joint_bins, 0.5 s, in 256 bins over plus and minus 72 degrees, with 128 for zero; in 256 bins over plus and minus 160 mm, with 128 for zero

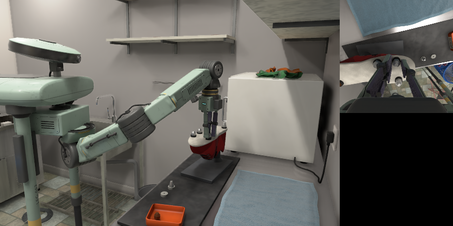R joints 31 115 -69 75 -69 115 -99, 733 102 1119, 0 0 -100, -46 -89 0, 24. Torso joints 617. Base. Camera 779 -895 1406, -19 96 -21, 98 20 0

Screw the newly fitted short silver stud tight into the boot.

128 128 128 128 129 127 86 25 129 128 128 128
